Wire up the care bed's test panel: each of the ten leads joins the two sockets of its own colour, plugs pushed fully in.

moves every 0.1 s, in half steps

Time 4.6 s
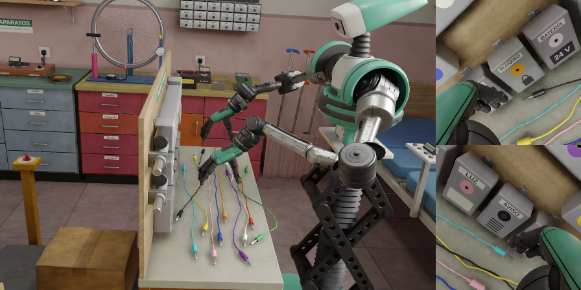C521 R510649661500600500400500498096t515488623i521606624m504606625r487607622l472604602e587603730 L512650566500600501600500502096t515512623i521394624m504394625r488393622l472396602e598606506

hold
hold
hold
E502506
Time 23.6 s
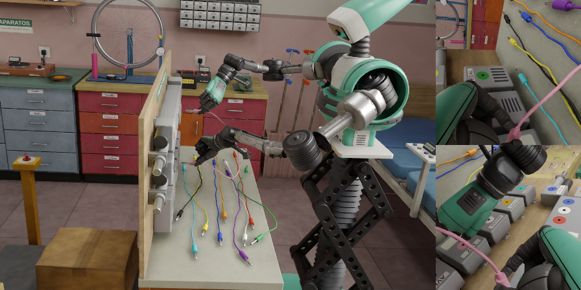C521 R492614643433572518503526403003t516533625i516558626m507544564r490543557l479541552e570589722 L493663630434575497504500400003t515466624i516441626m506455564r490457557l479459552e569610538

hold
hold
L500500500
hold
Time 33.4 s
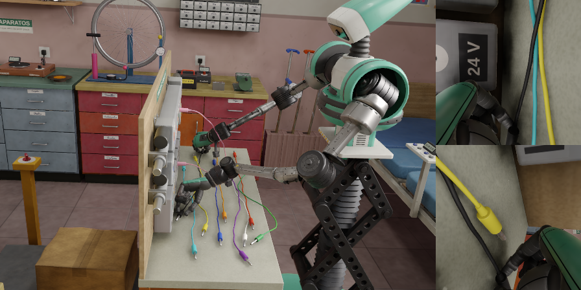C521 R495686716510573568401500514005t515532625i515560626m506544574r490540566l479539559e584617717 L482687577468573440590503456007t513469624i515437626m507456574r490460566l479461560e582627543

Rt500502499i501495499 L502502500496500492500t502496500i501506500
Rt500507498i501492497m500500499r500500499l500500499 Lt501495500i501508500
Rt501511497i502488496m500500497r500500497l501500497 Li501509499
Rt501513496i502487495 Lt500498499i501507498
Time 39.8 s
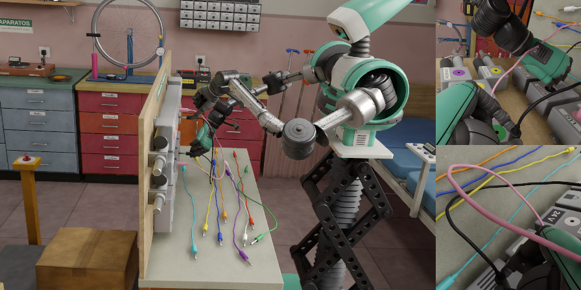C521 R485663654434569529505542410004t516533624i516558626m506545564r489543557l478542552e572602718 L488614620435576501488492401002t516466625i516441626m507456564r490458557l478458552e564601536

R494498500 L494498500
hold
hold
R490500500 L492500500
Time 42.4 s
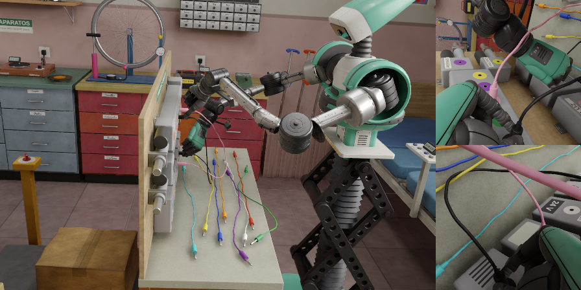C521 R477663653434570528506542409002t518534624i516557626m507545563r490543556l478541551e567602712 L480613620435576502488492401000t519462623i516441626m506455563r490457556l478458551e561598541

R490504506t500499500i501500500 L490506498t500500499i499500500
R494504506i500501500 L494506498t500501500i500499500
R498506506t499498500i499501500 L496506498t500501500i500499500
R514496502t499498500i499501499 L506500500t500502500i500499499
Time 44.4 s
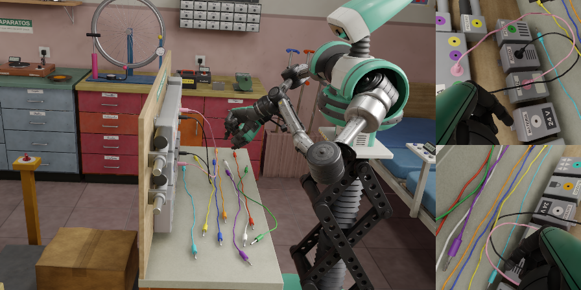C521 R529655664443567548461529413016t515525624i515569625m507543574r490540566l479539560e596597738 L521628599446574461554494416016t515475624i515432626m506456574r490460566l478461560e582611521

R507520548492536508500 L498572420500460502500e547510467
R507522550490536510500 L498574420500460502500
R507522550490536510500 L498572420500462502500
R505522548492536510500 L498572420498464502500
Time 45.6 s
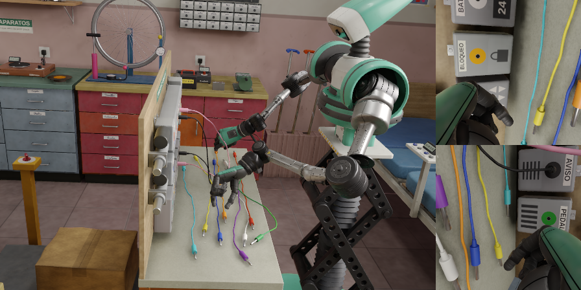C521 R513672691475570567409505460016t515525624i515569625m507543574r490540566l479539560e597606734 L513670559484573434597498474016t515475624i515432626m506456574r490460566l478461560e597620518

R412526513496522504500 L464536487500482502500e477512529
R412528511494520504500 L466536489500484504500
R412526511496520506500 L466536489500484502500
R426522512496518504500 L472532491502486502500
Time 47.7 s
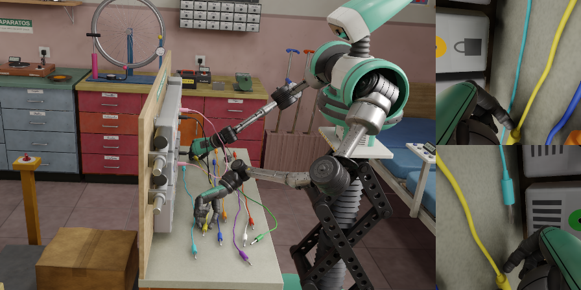C521 R488686694480573566404500471011t515528624i515565625m507543574r490540566l479539560e584617717 L502687556494573432600500490008t515470624i515438626m506456574r490460566l478461560e590626531

R502504500i500496500 Lt500496500i501507500
Rt500503500i500495500 Lt500496500i501508499
R502502500t501503501i501494500 Lt500496500i502510499
R502502502t500503500i501493499 L504504498t500497499i501508498
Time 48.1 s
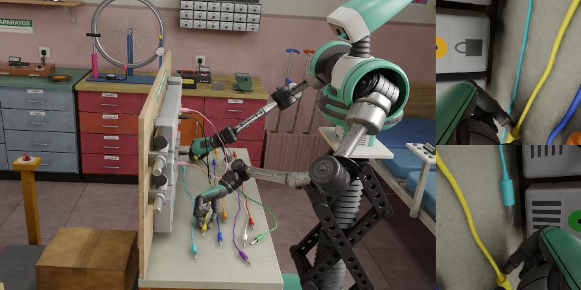C521 R488686694480573565404499471007t515531624i515563626m507543574r490540566l479539560e584617717 L501687556493573432599500490004t515467625i515440627m506456574r490460566l478461560e590626532

R502502502t500504500i501492499 Lt501493498i502512496m500500498r500500498l500500498
Rt500505500i501493500 Lt501488496i502515494m500500497r500500497l501500497
Rt501503499i501496499 L502502500t502485495i502511495m500500497
Rt501507498i501492497m500500498r500500498l500500498 Lm500500497r500500497l501499497
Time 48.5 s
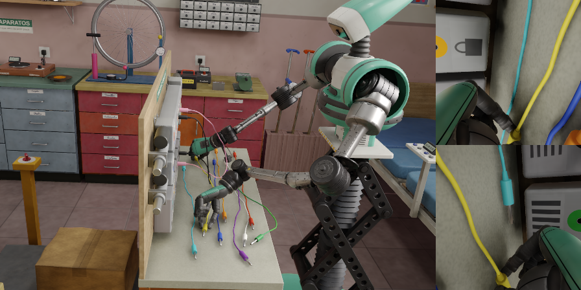C521 R489686694480573565404499471004t515533625i515559627m507543574r490540566l479539560e584617717 L502687556493573432599500490003t515468624i516443627m506456571r490460564l479461557e590626531

Rt501511496i502488495m500500497r500500497l501500497 Lt502488496m500500497r500500497
Rm500500497 Lm500500497l501499498
Rt501512496i502487495m500500497r500500497l501501497 Lm500500497r500500497l500500498
R502500500t501515495i503484494m500500497r500500497 Lt502485495i503516494m500500497l500500498
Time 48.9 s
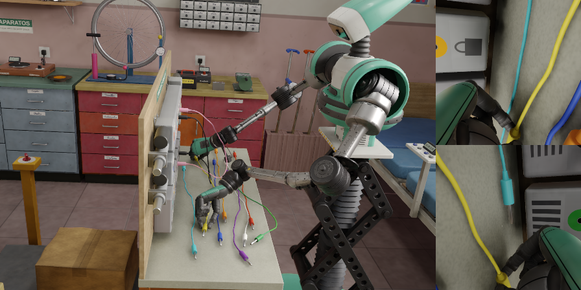C521 R488686694480573565404499471002t515534624i516559626m507544571r490540563l479539556e584617717 L502687556493573432600500490003t515467624i516442626m506456568r490460560l479460554e590626531

R502498500i503483494m500500497r500500497l500500498 L502498500t502484495i503517494m500500497r500499497l500500498
R504486500t501513496i502485495m500500497r500500497l500500498 L502488500m500500497l500499498
R510466498t501508498i501490497m500500497l500500498 L502472502t501486496i502515495m500500497r500499498
R524450501500498498500t501507498i501492497m500500497r500501497l500501498e511474534 L508454514500502500500t501491498i501510497r500499498
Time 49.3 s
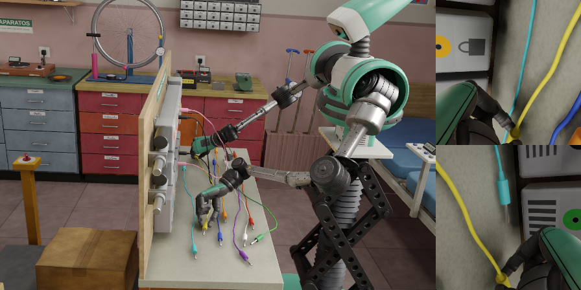C521 R489683694480573565404500471003t515534624i516558626m507544567r490540560l479540554e585616718 L502685557494573432600499490003t515467624i516443626m506456564r490459557l478459552e590626530

R546446505504492496500m500500497e521464549 L523444535500510500500t501493498i501508497m500499499l500499499
R564448514506488492500t501509498i502491497m500501498l500501499 L538440555500516500500t501492498r499498500l500499500
R578454518508484488500t501511497i502490497r499501499l500501499 L552442570500522500500t501491497i501509497
R581458522510482486500t501512496i502488496m500501499 L558444578500526500500t501489497i502511497r500499500e506496488
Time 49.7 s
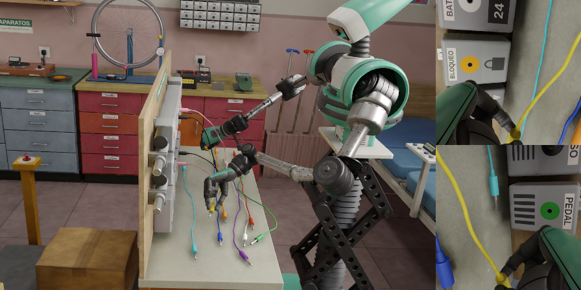C521 R501673696478572566407505464003t515534624i516559626m507545564r490541558l478541552e591608730 L509673567486573434598500479004t515467624i516442626m506455563r490457557l478458552e592625527

R581460524510482486500t501513496i502486495r500501499l500501499 L556444582500526500500t501488496i502512496e500496494
R575460524510482488500t501515495i502484494r500501499 L550442583500526498500t501487496i502514495l500500499
R567462524508480488500t502516495i503483494 L542440585500528498500t502485495i503516494
R555460524508478488500r500501499 L533440589500528498500t502483495i503517494m500500499
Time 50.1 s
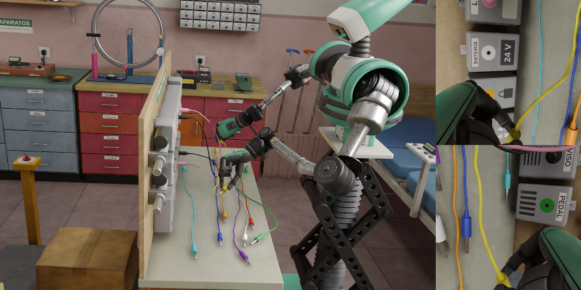C521 R516664701474569568414516452003t515534624i516558626m507545563r490542556l478542551e601596740 L519661584474574438592500461003t516467624i516443626m506455563r490457556l478458551e592625527

R543458525508476490500m500500499 L523440591502528500500t501486496i502514495r500499499
R533458525506476492500 L513440592502528500500t501491498i501510497
R523458525506476494500 L505440592500528500500t501493498i501508497e459496545
R515458522504474496500t502514495i501485494 L499438592500528500500m500500501r500501501l501500501e455490549
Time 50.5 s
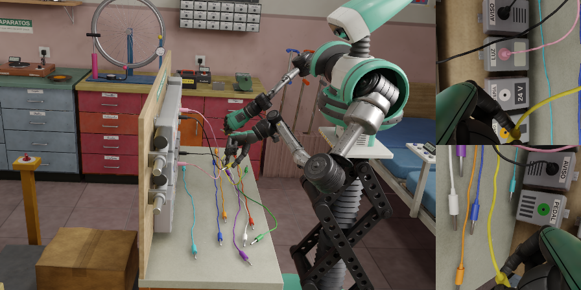C521 R524656706466567567424523439003t515534624i517558626m507545563r490543556l478542551e609582746 L522648603461574445582500443004t515467624i516442626m506455563r490457556l478458551e585625535

R509458524504474496500t501509497i500489496 L495438592502528498500e454490553
R509458524504474496500t501507498i500492497 L495438592502528498500e458488555
R509458524504474496500m500500501 L495440592502528500500e460486557
R509458524504474496500r500500501l501500501 L495438592502530500500i501508498
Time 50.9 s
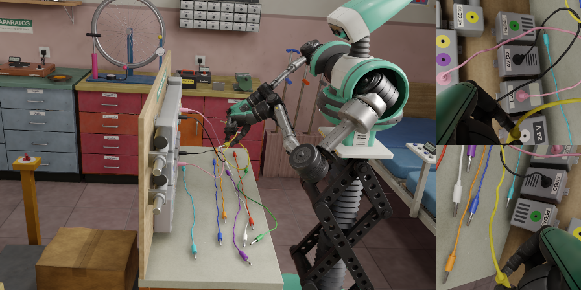C521 R525647710456566561438527426004t516533624i516559626m507545563r490543556l478542551e617569747 L521635623451574454569500427004t516467624i516442626m507455564r490458557l478458552e576623547

R511460524504474496500 L495438592502530500500m500501501
R509458524504474496500 L495438590502528500500t501490497i501510497
R509458524504474496500 L493440590502528500500t501489497i502512496m500500499
R501460522506474494500 L487440590502530500500t501487496i502513495r499499499
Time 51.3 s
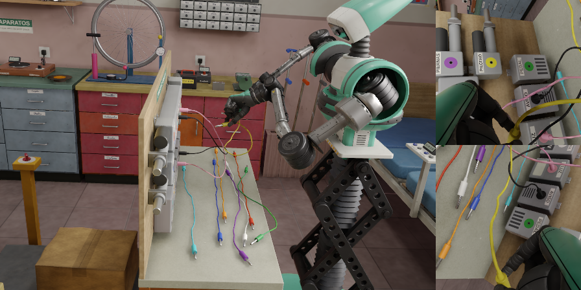C521 R527638715447565554454531417004t516533624i516559626m507545563r490543557l479542552e625556746 L520623642443575465552500415003t516467624i516442626m507456564r490458557l478458552e569618560

R488462514508472494500t500509497i501490497 L477444589502534500500t502486496i503515495l500500499
R466468501510468494500t500508498i501492498e480470493 L464454581502534500500t502484494i503516494
R444478484510466492500 L448466567502534500500t502483494e473458527
R429490470510468492500i502490497 L437480548502532500500i502517494e470448507
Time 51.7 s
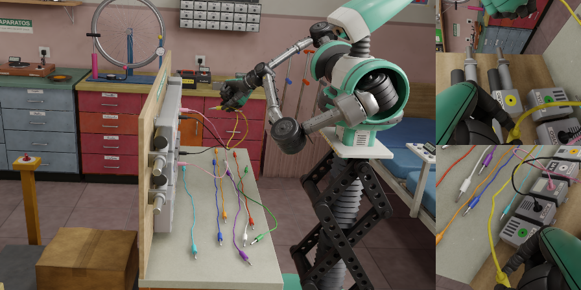C521 R521632715439564546474539412004t516534624i516559626m507545563r490543557l479542552e621550745 L513613660437575480531500405003t516466624i517442626m507455563r490457556l478458551e563609570

R423498462510472492500t500509497i502488496 L431494530500528500500t502485495e474454495
R421502460510474494500t500512496i502486495r500500499l500500499 L431502518500524498500e482466497
R421504460510476494500t500514496i502485495e436694484 L434506514500524498500e484468498
R425502460510478494500t501515495i503484494e427660462 L438504512502522500500e482460495
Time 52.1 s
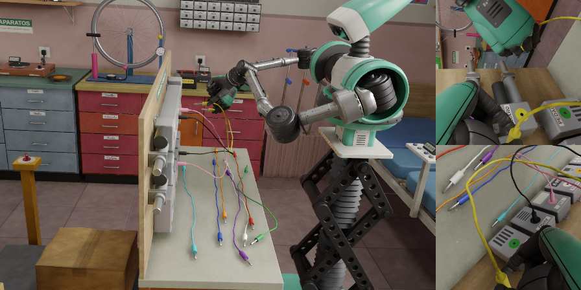C521 R504632707434565539493546411003t515534624i516558626m507545563r490543557l478542551e610581746 L499613666435575491513499401003t516466624i516442626m507455563r490457556l478458551e559601571

R439500462510482496500t501516495i503483494m500500499 L450504509502516500500e486464496
R459500473508488498500 L464504501502510500500e490474498
R482500487504494498500t501514495i502485494 Le494488498
Rt500509497i501490496 L496500498500502500500t501488496i502513495
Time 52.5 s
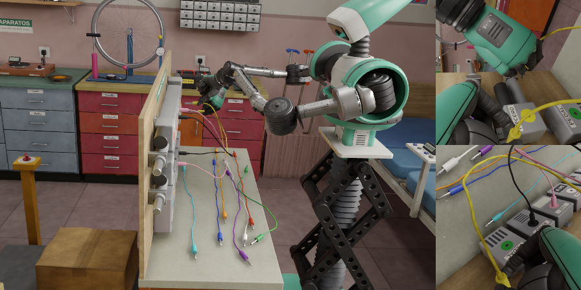C521 R495633702433565536503550414003t515534624i516558626m507545562r490543556l478542551e599596739 L491614667434575497504500400003t516466624i516442626m507455563r490457556l478458551e556595570

R502498500t500507498i501492497 Lt500493498i501508497
Rm499500501l500500501 Lt501493498l500500501
Lt501492498m500500501r500500501
Rr499500501
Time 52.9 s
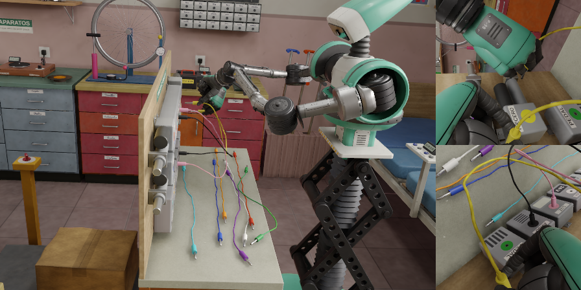C521 R495632702433565536503550414004t515533624i516558626m506545563r490543556l478542551e599596739 L491613668434575497504500400003t516467624i516442626m507455563r490457556l478458551e556595570

hold
hold
hold
hold
L498502496500502502500
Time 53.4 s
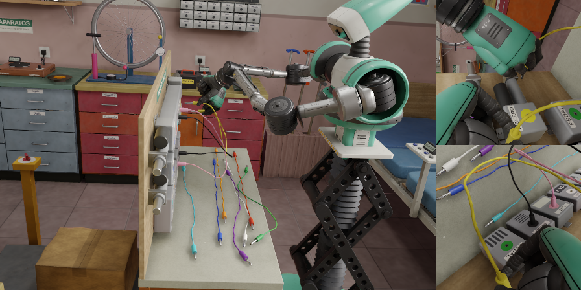C521 R495632702433565536503550414004t515533624i516558626m506545563r489543557l478542552e599596739 L491613667434575497504500400004t516467624i516442626m507455564r490457557l478458552e556595570

L492502494500504504500
L488502494500504502500
L484500496
L484500498
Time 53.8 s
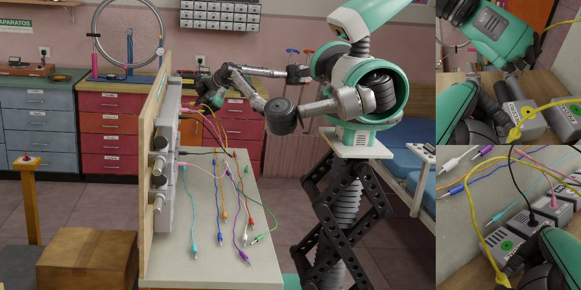C521 R495632702433565536503550414004t515533624i516558626m506545563r489543557l478542552e599596739 L489614666433574499502500400004t516467624i516442626m507455564r490457557l478458552e556595570

L484498500
L484498500
L486498500e496486500
hold
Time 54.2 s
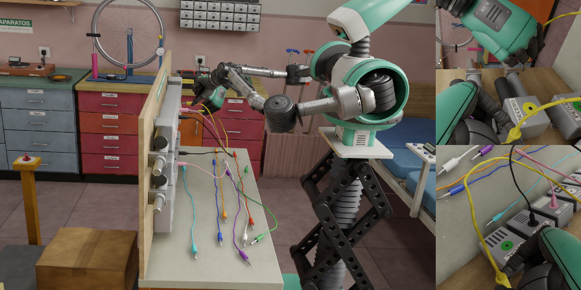C521 R495633702433565536503550414004t515533624i516558626m506545563r489543557l478542552e599596739 L485614666433574499502500400004t516467624i516442626m507455564r490457557l478458552e556593571

hold
hold
L490498498t501490497i502510497m500500501r500501500l501501501
L480498497t502484495i503516495e496482504
L474500497t502481493i503519493l501500500e494476504
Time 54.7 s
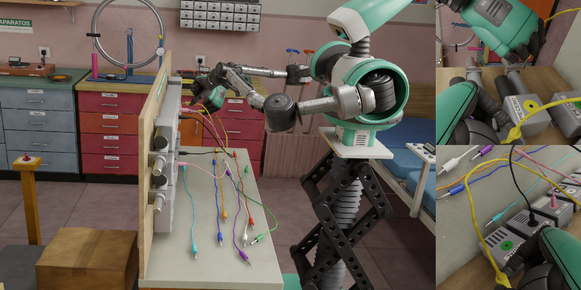C521 R495632702433565536503550414004t515533624i516558626m506545563r489543557l478542552e599596739 L484614666433574499501500400003t516467624i516442626m507455564r490458557l478459552e555591571

L472500497t502479493i503521492m500500499r500499499e496478504
L474502497t502476490i504524489l500499499e496482506
L472500495t502472488i505528487e496480508
L472502495t502469486i506531484m500500499r500500499e498484508
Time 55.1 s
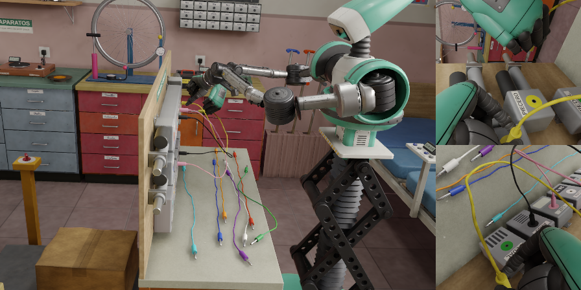C521 R496632702433565536503550414004t515533624i516558626m506545563r489543557l478542552e599596739 L480614666433574499501500400002t517466624i517443626m507455564r490457557l478458551e554587572

L474502495t503466483i506534481e498484508
L480502493500500502500t503462480i507537478
hold
Lt502464482i507538477
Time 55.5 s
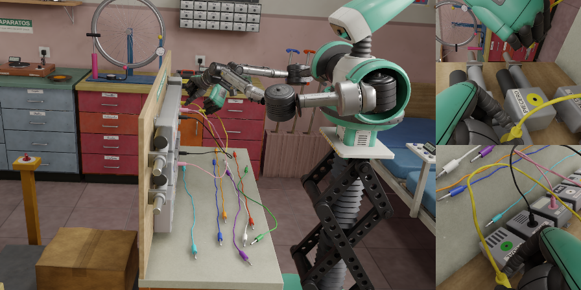C521 R496632702433565536503550414004t515533624i516558626m506545563r489543557l478542552e599596739 L479614666433574499501500400002t518466624i517443626m507455563r490457556l478458551e554585573

hold
Lt501472488i505530485
L486502496t500490497i501511496
L492502496t500501500i500499500e498492492
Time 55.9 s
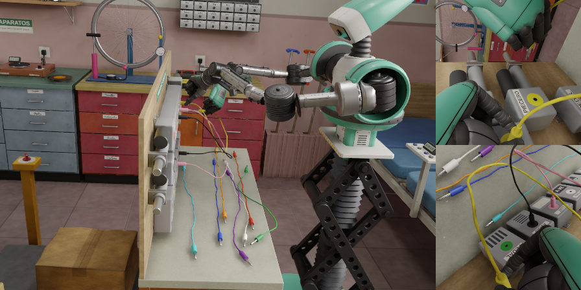C521 R496632702433565536503550414004t515533624i516558626m506545563r489543557l478542552e599596739 L479614666433574499501500400002t518466624i517443626m507455563r490457556l478458551e554585573

L496502496e498490488
L504500496t500501500i500499500e496488488
R498500496 L522488497t499502500i499499500e497490482
R500498492 L540474495t499506500i499495499m500500502r500501501l500501501e497490472
